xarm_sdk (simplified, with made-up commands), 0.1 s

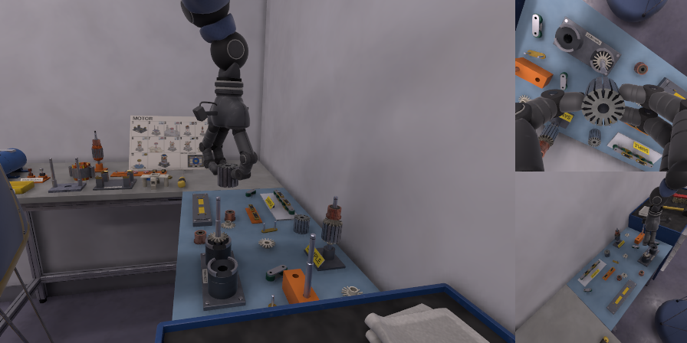R 605 -129 229, 0 0 -100, -24 97 0, 38, tips 0 -30 158, 15 30 160, -15 31 160. Base. Camera 373 -699 417, 46 84 -28, 88 -46 4
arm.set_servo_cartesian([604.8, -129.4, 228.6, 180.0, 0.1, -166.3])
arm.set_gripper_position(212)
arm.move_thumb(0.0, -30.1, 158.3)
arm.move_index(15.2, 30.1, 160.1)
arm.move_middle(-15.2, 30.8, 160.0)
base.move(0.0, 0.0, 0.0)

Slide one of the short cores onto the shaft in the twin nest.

arm.set_servo_cartesian([590.1, -133.5, 223.9, 179.9, 0.1, -165.8])
arm.set_gripper_position(129)
arm.move_thumb(0.0, -6.6, 146.2)
arm.move_index(15.2, 9.8, 150.9)
arm.move_middle(-15.2, 9.7, 150.7)
base.move(0.1, 0.0, 0.0)
